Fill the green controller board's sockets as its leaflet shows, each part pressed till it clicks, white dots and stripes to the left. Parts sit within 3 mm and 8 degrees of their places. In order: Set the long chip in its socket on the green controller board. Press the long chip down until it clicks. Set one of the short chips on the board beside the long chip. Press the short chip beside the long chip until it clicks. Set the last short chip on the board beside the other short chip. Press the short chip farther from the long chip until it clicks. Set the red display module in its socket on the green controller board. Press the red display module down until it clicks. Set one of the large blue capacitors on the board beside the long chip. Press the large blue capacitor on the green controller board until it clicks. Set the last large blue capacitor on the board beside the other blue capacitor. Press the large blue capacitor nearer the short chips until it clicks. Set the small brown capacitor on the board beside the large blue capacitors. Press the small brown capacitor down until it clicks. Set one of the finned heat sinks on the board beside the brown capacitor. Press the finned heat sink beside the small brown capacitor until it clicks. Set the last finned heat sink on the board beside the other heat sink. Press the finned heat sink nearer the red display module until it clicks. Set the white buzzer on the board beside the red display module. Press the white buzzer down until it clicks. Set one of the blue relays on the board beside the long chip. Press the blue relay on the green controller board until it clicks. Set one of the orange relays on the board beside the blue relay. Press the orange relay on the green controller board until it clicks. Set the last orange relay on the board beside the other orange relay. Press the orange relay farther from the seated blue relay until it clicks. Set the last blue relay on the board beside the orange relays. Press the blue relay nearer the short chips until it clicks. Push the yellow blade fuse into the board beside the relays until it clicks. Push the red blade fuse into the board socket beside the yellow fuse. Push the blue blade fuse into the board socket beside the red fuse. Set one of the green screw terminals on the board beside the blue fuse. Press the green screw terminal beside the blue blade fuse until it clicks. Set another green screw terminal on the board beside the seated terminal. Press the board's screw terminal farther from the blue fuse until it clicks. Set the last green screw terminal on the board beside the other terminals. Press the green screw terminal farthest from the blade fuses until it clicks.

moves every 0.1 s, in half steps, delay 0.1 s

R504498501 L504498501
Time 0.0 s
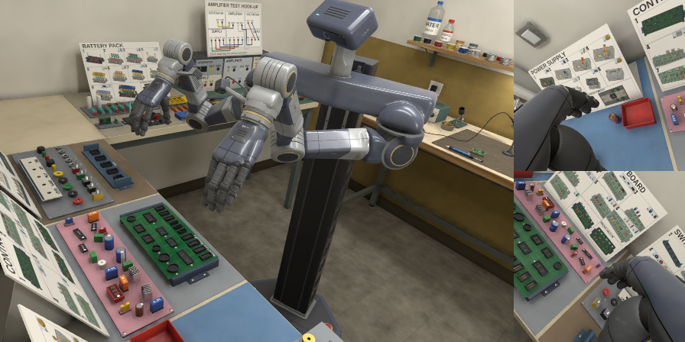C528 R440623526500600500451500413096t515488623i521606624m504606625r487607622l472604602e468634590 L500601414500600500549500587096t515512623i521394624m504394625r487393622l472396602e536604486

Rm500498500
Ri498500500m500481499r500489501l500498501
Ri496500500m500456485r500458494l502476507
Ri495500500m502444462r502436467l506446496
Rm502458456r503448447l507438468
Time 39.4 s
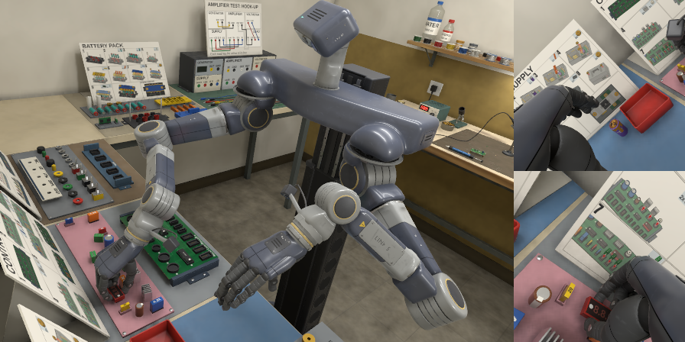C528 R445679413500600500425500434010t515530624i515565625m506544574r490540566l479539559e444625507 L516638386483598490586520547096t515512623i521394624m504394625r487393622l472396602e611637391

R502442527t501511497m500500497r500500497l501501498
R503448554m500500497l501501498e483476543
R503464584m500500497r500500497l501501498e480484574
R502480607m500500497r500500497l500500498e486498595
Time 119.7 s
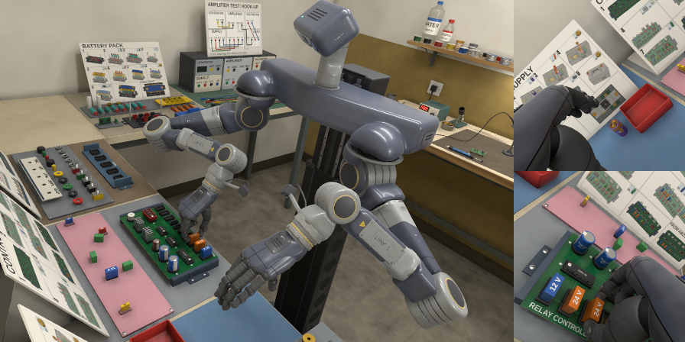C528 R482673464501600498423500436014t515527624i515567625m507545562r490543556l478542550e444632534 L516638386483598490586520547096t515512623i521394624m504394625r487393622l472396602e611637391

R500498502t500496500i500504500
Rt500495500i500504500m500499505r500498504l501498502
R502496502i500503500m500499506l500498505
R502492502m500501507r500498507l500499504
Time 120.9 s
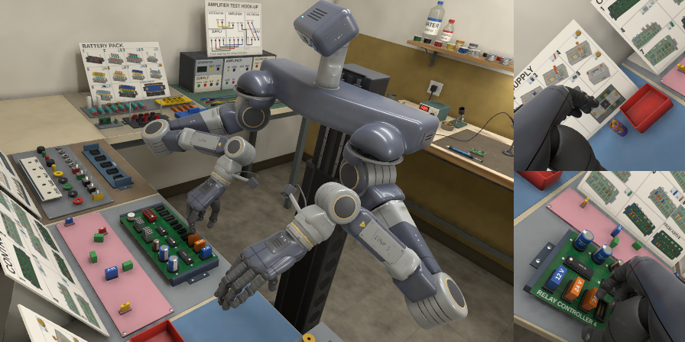C528 R487668468500600499423499437023t514520624i515573625m507543574r490541565l479539559e444633528 L516638386483598490586520547096t515512623i521394624m504394625r487393622l472396602e611637391

R501522504
R501528506i499501501
R501532506
R500536508
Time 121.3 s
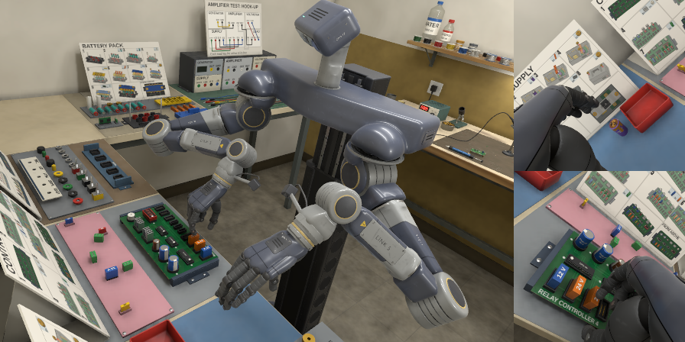C528 R487669468498600497423497437023t514520624i515572624m507543574r490540566l479539559e444633529 L517638386483598490586520547096t515512623i521394624m504394625r487393622l472396602e611637391

R500538508i500502502
Ri500503502
Ri500504502
hold
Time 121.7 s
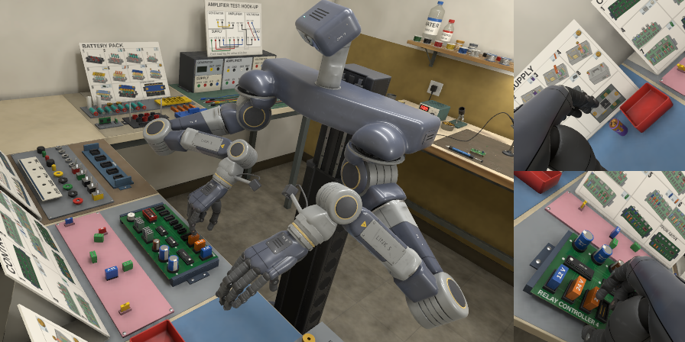C528 R487669468497600495423494437022t514520624i515571624m507543574r490540566l479539559e444633530 L517638386483598490586520547096t515512623i521394624m504394625r487393622l472396602e611637391

R503532507
R503512505i500505503
R498492500t501502500i500501502e500498490
R475484482t501504500i500498500e495488503
R453482463503502497500t501502500e492480517
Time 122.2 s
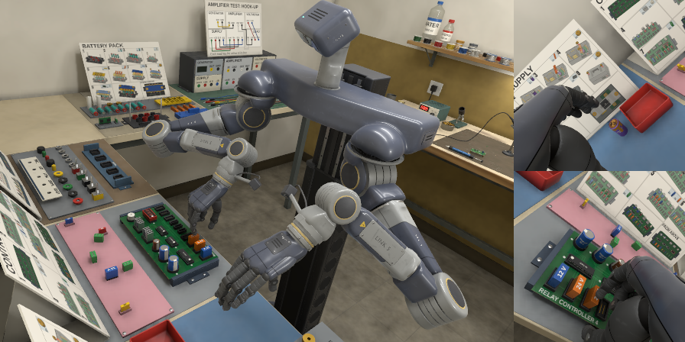C528 R487668468498600498423498436023t515520624i515574626m507543574r490540566l479539559e444633528 L516638386483598490586520547096t515512623i521394624m504394625r487393622l472396602e611637391

R433484449t500501500e493478521
R417490437500502498500e492476517
R410494432500504500500e491478506
R407498429e493480494
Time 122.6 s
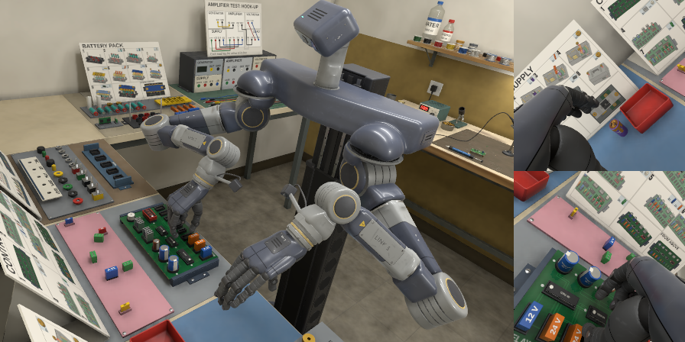C528 R473666457500600500422500438020t515523624i515571625m507543574r490540566l479539559e442629531 L516638386483598490586520547096t515512623i521394624m504394625r487393622l472396602e611637391

R409500430498504500500e495484487
R409502430e496488479
R412506432498504502500e498492471
R417510437e499492467
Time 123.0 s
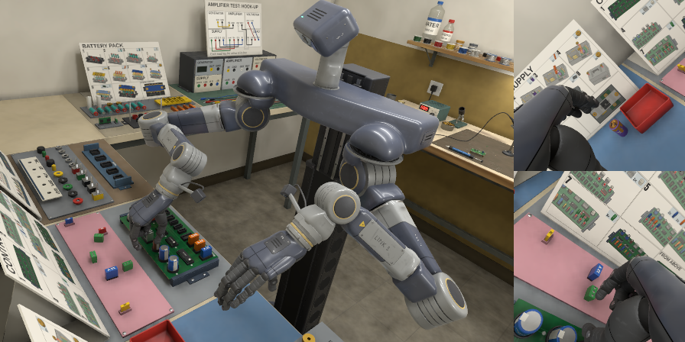C528 R453666441501600500420501440020t515523624i515571625m507543574r490540566l479539559e441625528 L516638386483598490586520547096t515512623i521394624m504394625r487393622l472396602e611637391

R433516449e500496469
R453520463500502502500
R476514480
hold
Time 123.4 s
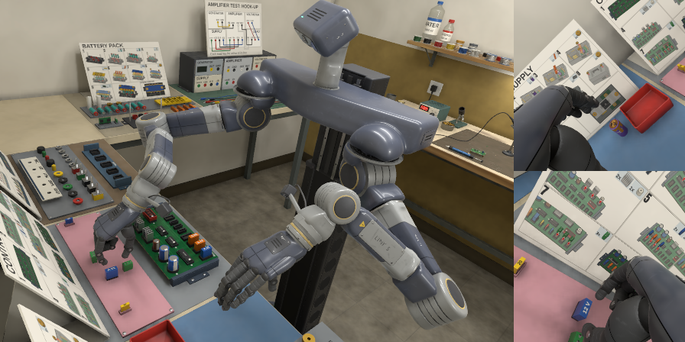C528 R438669430500600501419501441020t515523624i515571625m507543574r490540566l479539559e441624522 L516638386483598490586520547096t515512623i521394624m504394625r487393622l472396602e611637391

R502500502498500502500
hold
R502502502
R502510502
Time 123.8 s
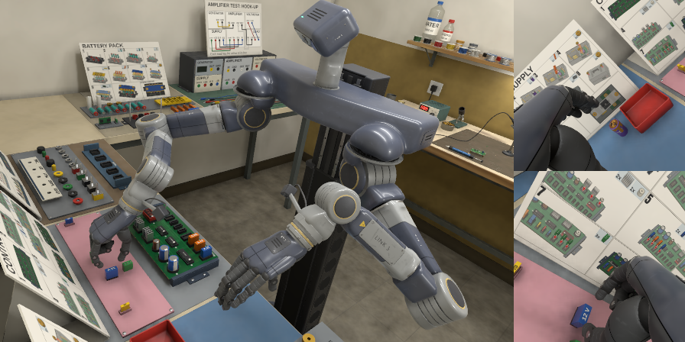C528 R437670429500600500419500442020t515523624i515571625m507543574r490540566l479539559e441625522 L516638386483598490586520547096t515512623i521394624m504394625r487393622l472396602e611637391

R502520502
R502526502
R502528502t500503500i500496500
R502522502t500504500
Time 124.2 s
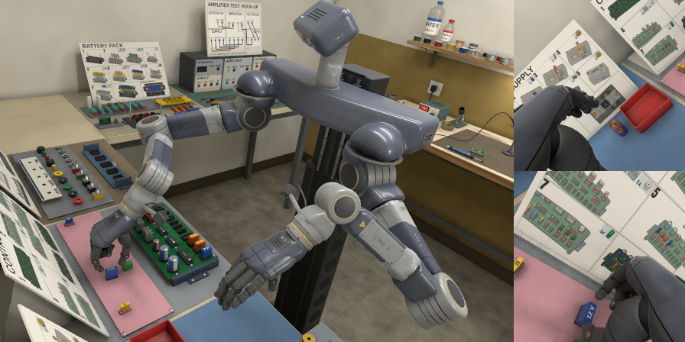C528 R437674429500600500419500442020t515523624i515571625m507543574r490540566l479539559e442627522 L516638386483598490586520547096t515512623i521394624m504394625r487393622l472396602e611637391

R500512502i500496500
Rt500504500i500495500
hold
Rt500501500i500499500
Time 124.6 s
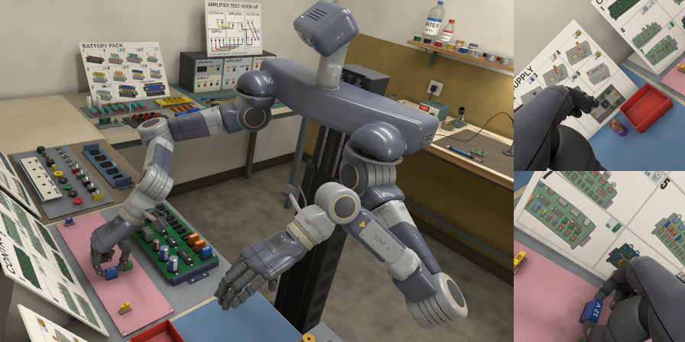C528 R437677429500600500419500441014t515526624i515567626m507543574r490540566l479539559e442628522 L516638386483598490586520547096t515512623i521394624m504394625r487393622l472396602e611637391

R502496502t500505499i501495499m500500499r500500499l500501499
R502480502t500509498i501491497m500500497r500500497l500500498e494484499
R507460508500498500500t501510497i502489497l501500497
R523448525t501512497i501488497m500500497r500500497l501500497
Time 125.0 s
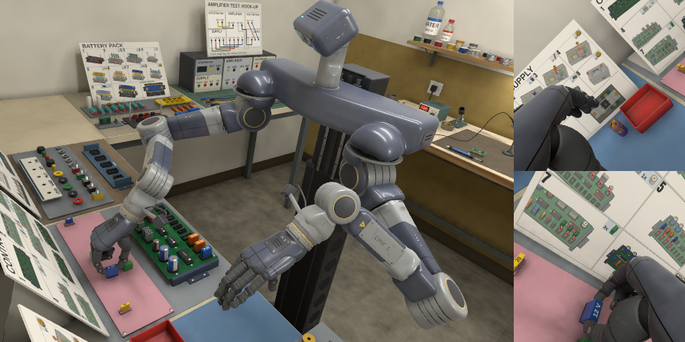C528 R437674429500600500419500441013t515527624i515566625m507544572r490540564l479539558e442627522 L516638386483598490586520547096t515512623i521394624m504394625r487393622l472396602e611637391

R544450544500498500500i501489497m500500497r500500497
R560460562500496500500m500500497r500500497l500500498e496492538
R570474574500496500500m500500497r500500497l500500498e499496545
R575486579500496500500e503504544
